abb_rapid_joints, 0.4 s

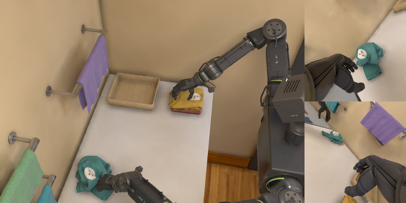R joints -3 122 -14 130 59 -17 58, 454 -321 1001, 17 5 -98, 95 26 17, 51, tips 13 7 104, 17 71 106, 3 71 105, -10 71 102, -24 73 92. L joints 101 31 -120 77 77 -34 43, 675 147 928, 7 -2 -100, -96 28 -7, 40, tips 13 -13 105, 18 -65 106, 3 -66 106, -11 -66 102, -23 -68 92. Torso joints 695. Base. Camera 396 707 2121, 13 -65 -75, -98 -19 0
T_ROB_R: MoveAbsJ [-3.3,122.1,-14.1,130.0,58.9,-16.6,58.0], vmax, fine, tool0;
T_ROB_R: g_MoveTo 50.7;
T_ROB_R: Set_thumb [12.8,7.5,104.1];
T_ROB_R: Set_index [17.5,71.0,105.7];
T_ROB_R: Set_middle [3.5,70.6,105.1];
T_ROB_R: Set_ring [-10.5,70.8,102.4];
T_ROB_R: Set_little [-23.5,72.7,91.7];
T_ROB_L: MoveAbsJ [101.3,31.1,-120.1,77.0,76.9,-33.8,42.9], vmax, fine, tool0;
T_ROB_L: g_MoveTo 40.1;
T_ROB_L: Set_thumb [13.0,-13.0,104.6];
T_ROB_L: Set_index [17.8,-65.3,105.5];
T_ROB_L: Set_middle [3.2,-66.0,105.8];
T_ROB_L: Set_ring [-10.6,-66.2,102.0];
T_ROB_L: Set_little [-23.3,-67.9,91.7];
Set_torso [695.0];
Set_base [0.0,0.0,0.0];

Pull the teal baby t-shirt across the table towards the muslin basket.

T_ROB_R: MoveAbsJ [-3.2,122.1,-14.2,130.0,58.9,-16.5,58.0], vmax, fine, tool0;
T_ROB_R: g_MoveTo 51.2;
T_ROB_R: Set_thumb [12.7,7.6,104.1];
T_ROB_R: Set_index [17.5,70.9,105.7];
T_ROB_R: Set_middle [3.9,70.3,105.1];
T_ROB_R: Set_little [-23.3,73.1,91.3];
T_ROB_L: MoveAbsJ [90.4,21.5,-115.6,55.8,87.5,-31.5,26.0], vmax, fine, tool0;
T_ROB_L: g_MoveTo 40.7;
T_ROB_L: Set_thumb [12.8,-13.1,104.6];
T_ROB_L: Set_middle [3.2,-66.2,105.8];
T_ROB_L: Set_ring [-10.6,-65.7,101.9];
T_ROB_L: Set_little [-22.8,-67.4,91.6];
